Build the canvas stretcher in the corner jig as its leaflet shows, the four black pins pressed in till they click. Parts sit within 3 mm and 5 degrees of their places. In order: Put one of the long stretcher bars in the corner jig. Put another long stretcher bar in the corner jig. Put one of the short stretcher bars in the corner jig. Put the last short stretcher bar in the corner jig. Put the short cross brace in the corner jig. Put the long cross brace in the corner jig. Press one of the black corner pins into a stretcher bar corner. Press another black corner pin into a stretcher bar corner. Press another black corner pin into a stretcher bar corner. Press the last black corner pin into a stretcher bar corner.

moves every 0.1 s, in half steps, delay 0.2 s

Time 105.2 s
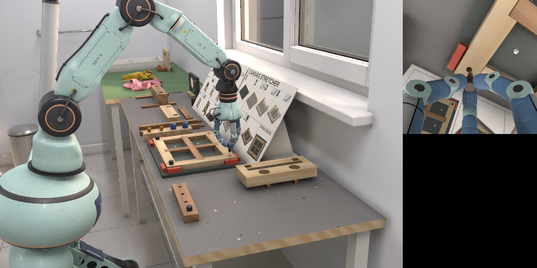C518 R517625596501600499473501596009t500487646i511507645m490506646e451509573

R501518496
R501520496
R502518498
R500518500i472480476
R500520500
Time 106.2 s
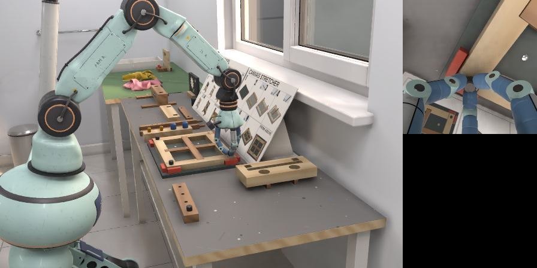C518 R517631596501600500473501596009t500487646i511506645m490506645e454512574

hold
hold
R500506500t500513493i484489490m517491489
R500504500t500501500i499500500m501500500
R500502498t500498500i502501500m498501500
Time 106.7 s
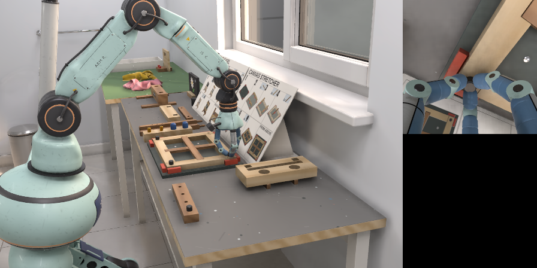C518 R517633596501600500473501596009t500488646i511506645m490506645e454512574

R500498498t500496500i503502500m497502500
R499472496t500490500i509504500m491505500
R496446488t500490500i510505500m490506500
R484442460i507503500m492504500
R473456427m496502500
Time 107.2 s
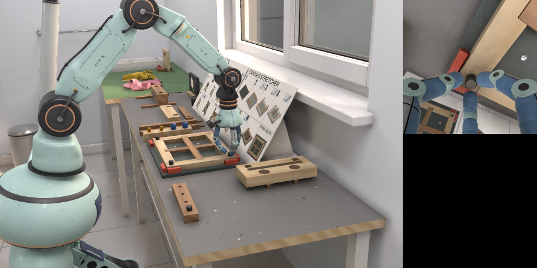C518 R517629595501600499473501596024t500480646i517510646m484510646e453511574

R468476408t500499501i500500501
R465492398
R463500396m500499500
R463502396
R465500398
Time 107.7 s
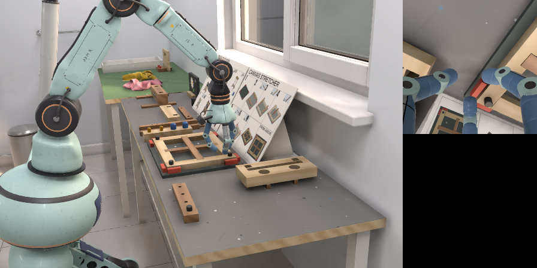C518 R509621573501600500473500596035t500475647i522512647m478513646e443502565

R465500396
R463500396
R463500396
R465500398
R465500398
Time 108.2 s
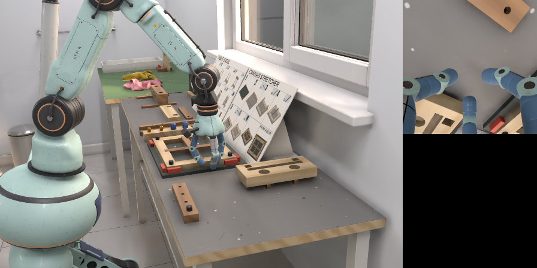C518 R499621545501600500473500596034t500475647i522512647m478512646e437497556

R463502396498500502500
R465502398
R465506398
R468512406
R479528436
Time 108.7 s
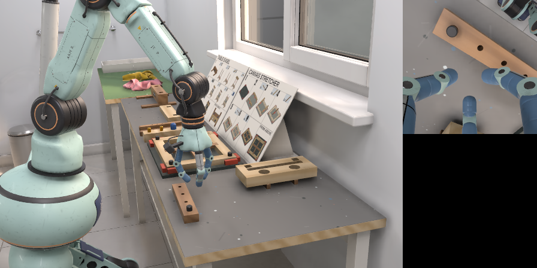C518 R489621517500600501473499596034t500475647i522512647m478512646e435496548

R489542469
R497530490
R500512498
R500502500
hold
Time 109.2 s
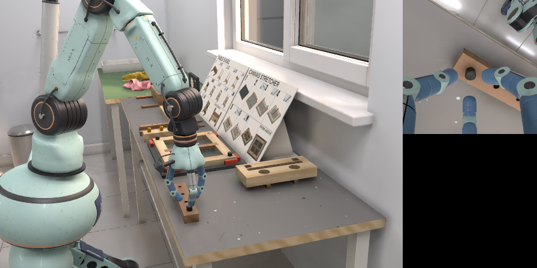C518 R485628506500600500473500596034t500475647i522512647m478512646e438499540

R502502500t500506500i495497500m504499501
R500516502
R501528504500502498500t500506499i495497499m504498500
R500528502t500506500i495497500m505497500
R500520500t500505500i495497500m505497500
R500512500t500505500i496498500m505497500
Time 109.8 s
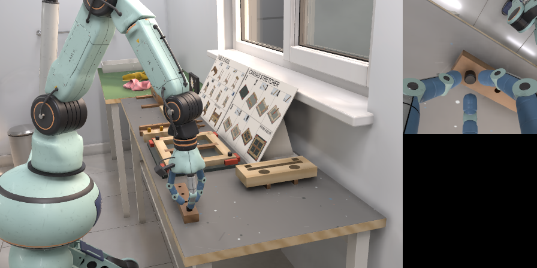C518 R485631506500600500474500597025t500481647i517510647m481511647e440500539

Rt500505500i495497500m505497500
Rt500501500i499500500m505497500
Rm503498499
Rt500511494i486492492m513492492
Rt500520489i476486483m522487484
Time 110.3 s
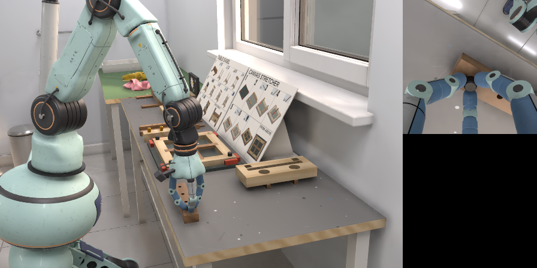C518 R485634506500600500474500597013t500486647i513507648m487508648e442502539

R500498500t500521488i475485482m523487483
R500492500t500519489
R500478500
R501460504
R501444524
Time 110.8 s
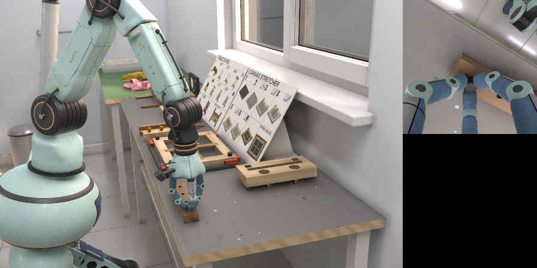C518 R485633506501600500474500597010t500488646i511507646m489506646e442501539

R503438550
R506460580t500520488i475484481m524487482
R509486602t500523486i473483478m527485479
R510500610502500502500t500525484i470481475m530484476
R512500609t500526483i469480473m531483474
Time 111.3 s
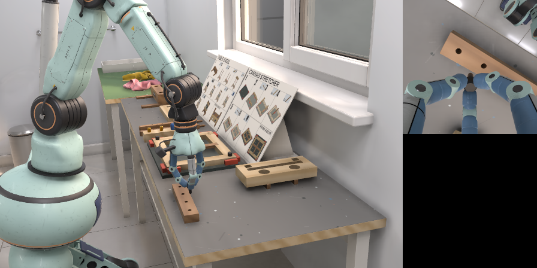C518 R486621516501600499474501597009t500488646i511507646m489506646e433495547

R510500610
R510500612
R510500614
R512500611
R512500609
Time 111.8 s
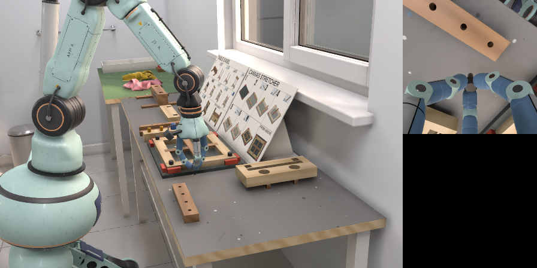C518 R489620546500600499474501597009t500488646i511507646m489506646e430493556

R510502610
R510502612
R512500611
R512500611
R510502612
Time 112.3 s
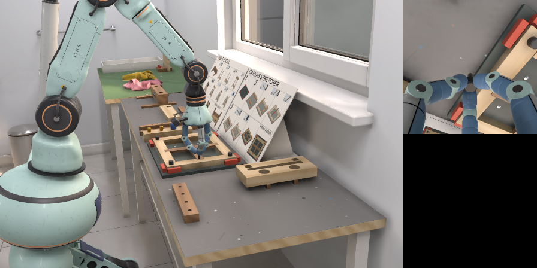C518 R492620576500600499474501597009t500488646i511507646m489506646e432495564

R510502612
R512500611
R512500611502500502500
R510500612
R510500612
